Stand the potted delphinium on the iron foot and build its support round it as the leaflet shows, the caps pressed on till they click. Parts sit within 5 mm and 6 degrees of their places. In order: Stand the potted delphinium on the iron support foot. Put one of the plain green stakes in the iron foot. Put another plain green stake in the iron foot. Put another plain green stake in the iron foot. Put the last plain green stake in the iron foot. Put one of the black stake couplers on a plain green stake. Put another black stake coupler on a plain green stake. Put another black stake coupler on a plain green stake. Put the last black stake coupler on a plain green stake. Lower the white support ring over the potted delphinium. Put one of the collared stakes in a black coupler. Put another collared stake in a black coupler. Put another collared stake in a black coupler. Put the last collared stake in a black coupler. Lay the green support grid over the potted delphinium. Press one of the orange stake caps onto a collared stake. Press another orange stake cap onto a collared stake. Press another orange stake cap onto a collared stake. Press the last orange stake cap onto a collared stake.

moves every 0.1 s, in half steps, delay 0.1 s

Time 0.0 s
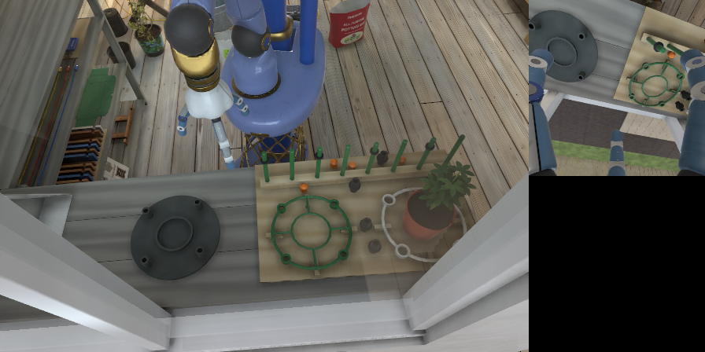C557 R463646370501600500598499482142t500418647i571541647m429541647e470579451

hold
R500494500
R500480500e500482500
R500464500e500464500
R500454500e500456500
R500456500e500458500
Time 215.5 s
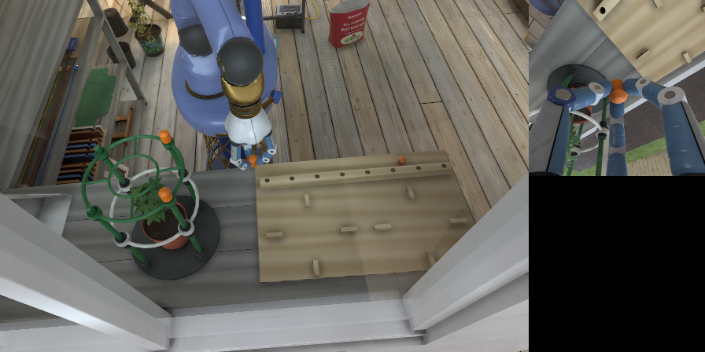C557 R476656360498600494537495407015t500486646i514508646m487508646e449569437

R425436455500494500500
R425436457500494500500
R427436455500496502500
R427438457500496502500
R427438455500494502500
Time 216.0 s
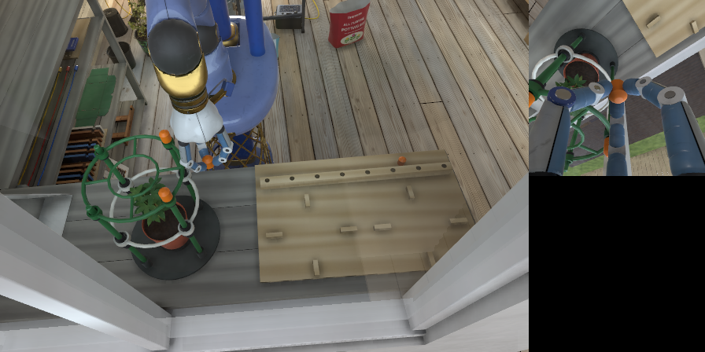C557 R456639348498600494542495409015t500486646i514508646m487508646e445570432

R425436455500494500500
R425436455500494500500i482490489m516490490
R423440455498494502500
R421444455498492502500
R415458455500492500500
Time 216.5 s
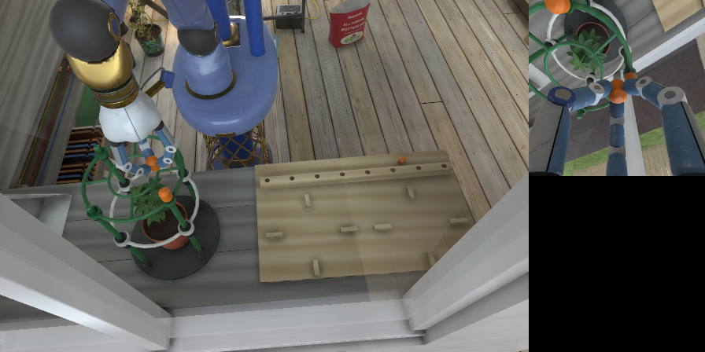C557 R435621336498600493548495412015t500485646i514508646m487508646e439577418

R407482456500494500500
R405512460500496500500
R410538468500496502500
R428550477500496502500
R455552487
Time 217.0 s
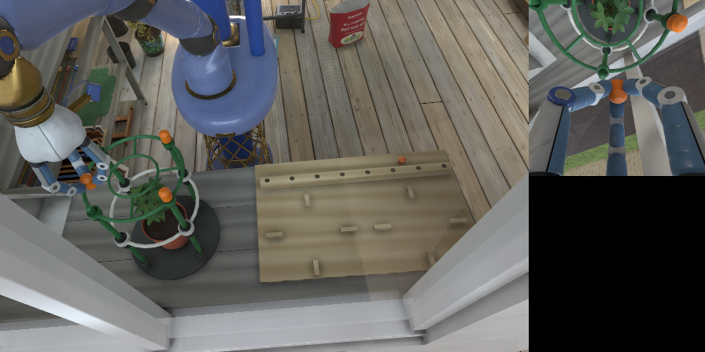C557 R411622326498600494553496415015t500485646i514508646m487507646e428589404

R478538495498498500500
R492516499
hold
hold
hold
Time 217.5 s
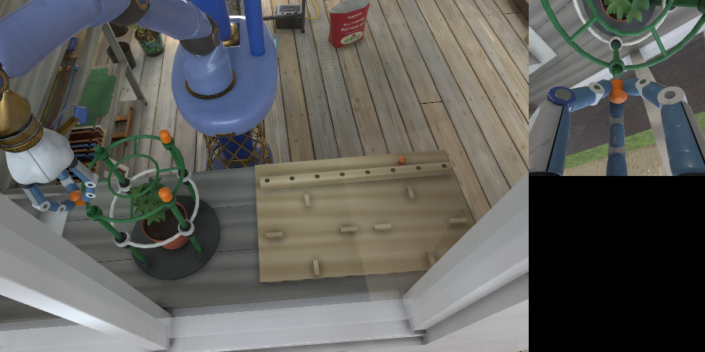C557 R407629325499600493554495416015t500485646i514508646m487507646e427588405

hold
R500514502496500498500t500516492i480487487m519488488
R500528502494500496500t500523486i471482477m528483478
R498528504494500494500t500524485i470482476m529482477
R498524502
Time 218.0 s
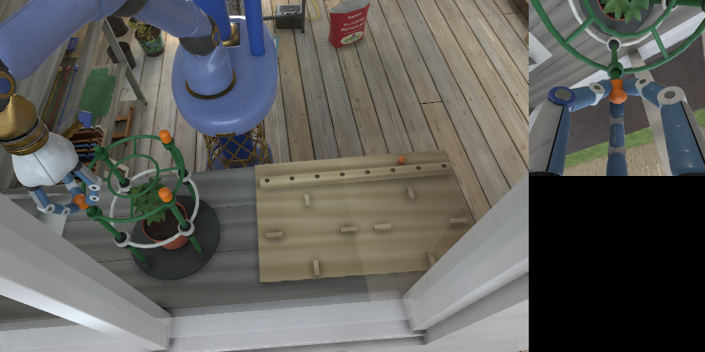C557 R407634325501599490554491416014t500486646i514508646m487507646e427585409

R500522500498500498500
R500518500
R500518500
R500518500
R500516500
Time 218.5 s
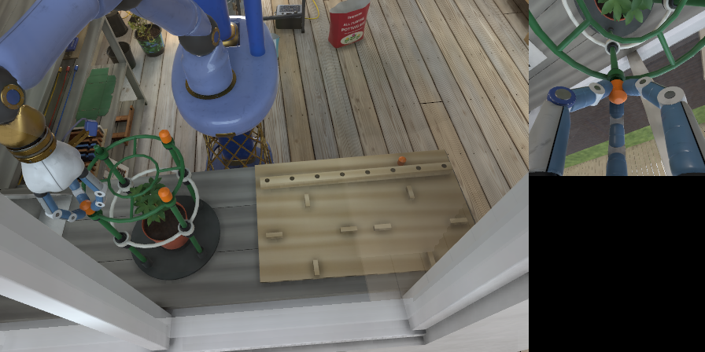C557 R407639325502599489554490416014t500486646i514508646m487507646e427584411

R500516500
R498520500
R498522498
R500520498t500524486i471482478m530483477
hold
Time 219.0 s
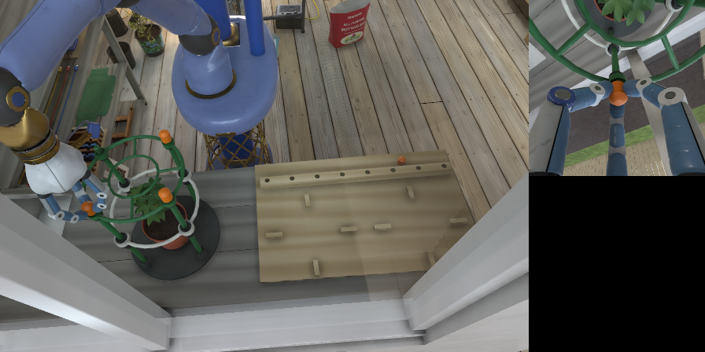C557 R407640326501599488554489416013t500487645i513509645m487508646e427583411

R500512498
R498502498
R498496496
R500490498
hold
hold
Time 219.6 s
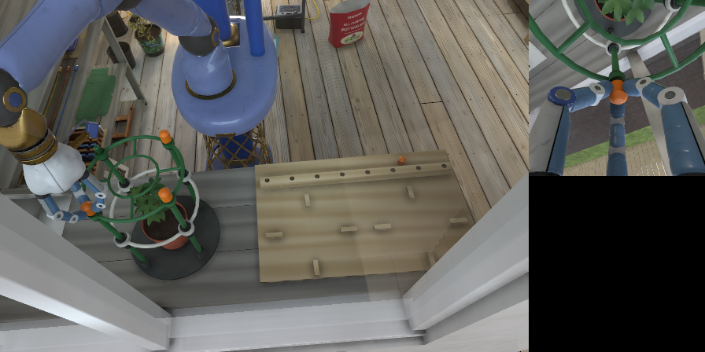C557 R407639325502599489554490416014t500486646i514508646m488508646e427584411

R500498500
hold
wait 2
R500504500
R500508500t500519489i476487484m523486484
R500506500t500507497i491495496m509495496
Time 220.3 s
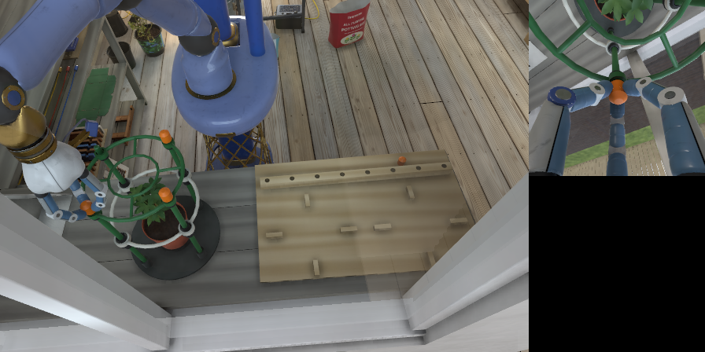C557 R407639325502599489554490416014t500486646i514508646m488508646e427584411

Rt500499500i501500500m500501500
Rt500499500i501500500m499500500
Rt500498500i501500500m499500500
Rt500498500i501501500m499501500
Rt500494500i504502500m495503500
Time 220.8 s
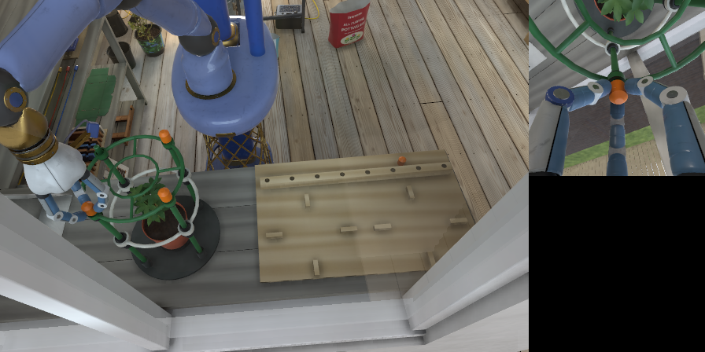C557 R407639325502599489554490416019t500484646i516510646m485509647e427584411

Rt500491500i508504500m492504500
Ri506503500m494503500
Ri503501500
R500496500t500497500i502501500m497501500
R500478500
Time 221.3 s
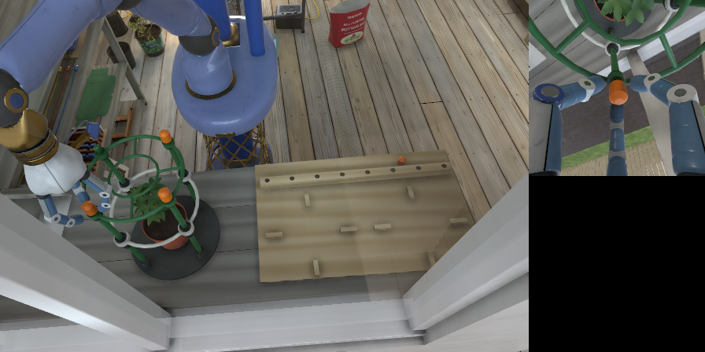C557 R407639325502599489554490416035t500475646i522513646m479513647e427584411

R504460504m498501500
R525452514500502500500
R552452525500504500500
R576458533502506500500
R589468540502506498500
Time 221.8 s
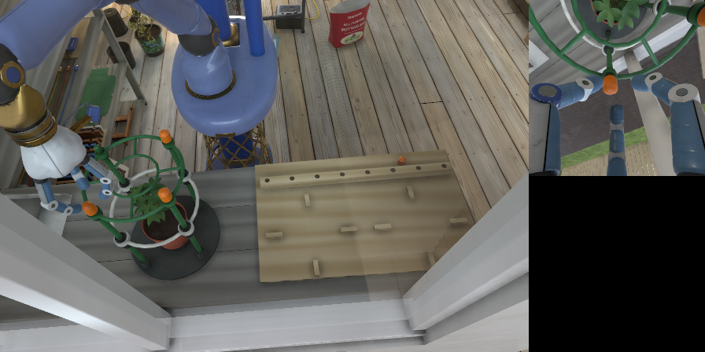C557 R414629329501599489552490415038t500473646i524514646m476514647e432579416

R595480544502506498500
R599490544502506500500
R601502542502506500500
R601514540502508498500
R597524540502510498500
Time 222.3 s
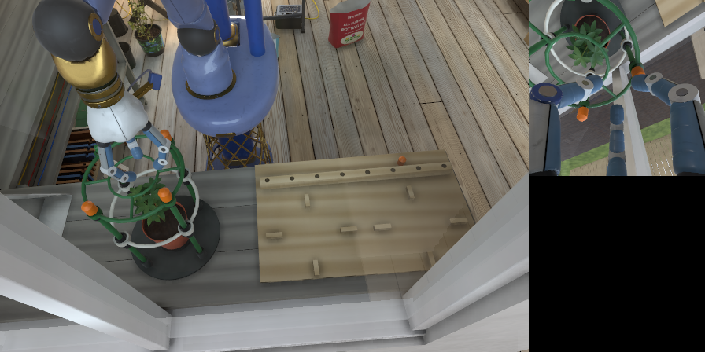C557 R440626340501599490547490412039t500473646i524514646m476514647e441571429

R595532538502510498500
R593540536502510498500
R590544534502508498500
R590544534500506498500
R593544536500506498500
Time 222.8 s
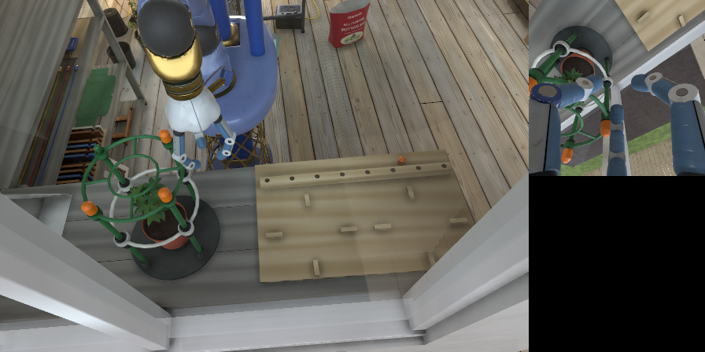C557 R466636350501600490538491408039t500473646i524514646m476514647e447569436

R591542536502508498500
R590542534502508498500
R592544534500508498500
R590544534500506498500
R591544536502506498500
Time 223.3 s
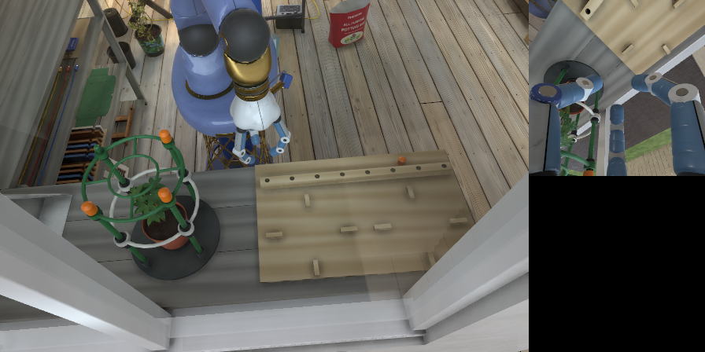C557 R491648360501600491531491405039t500473646i524514646m476514647e453569436

R592544534502508498500
R592544534500508498500
R591544536500506498500
R591544536500506498500
R593544536500508498500
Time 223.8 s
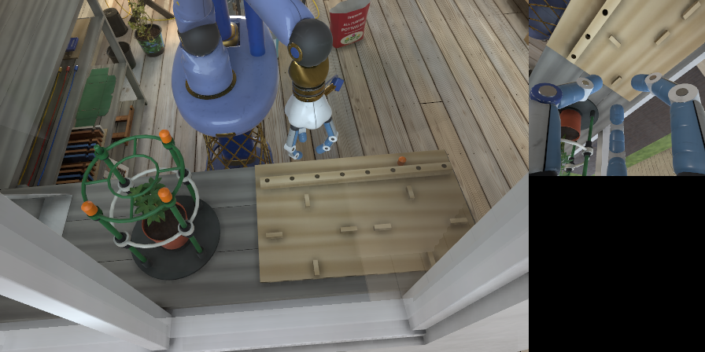C557 R515661370501600492525492404039t500473646i524514646m476514647e462573430

R594544534500508498500e544524471
R590544534502506498500
R592544534502506496500
R593544536500508496500
R591546536500510498500
